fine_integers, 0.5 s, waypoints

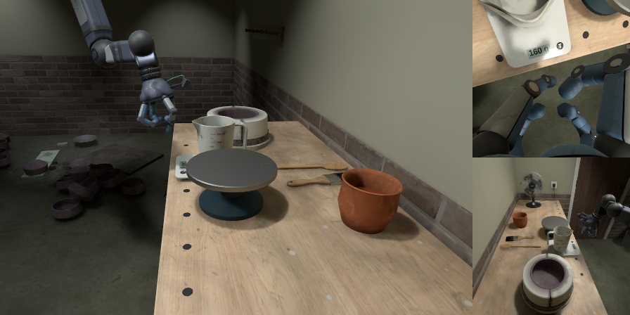R 334 295 941, 20 24 -95, 54 -84 -9, 7, tips 0 0 147, 23 0 108, 0 23 108, -23 0 108. Base. Camera 1230 359 1229, -91 15 -39, 15 99 3
33388,29524,94081,-28296,-8063,-3949,719,0,5,14674,2296,20,10836,1,2324,10845,-2323,7,10824,0,0,0

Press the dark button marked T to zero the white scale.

36003,29782,92096,-28635,-3523,-5239,737,0,5,14618,2299,22,10854,5,2336,10863,-2334,9,10816,0,-2,0
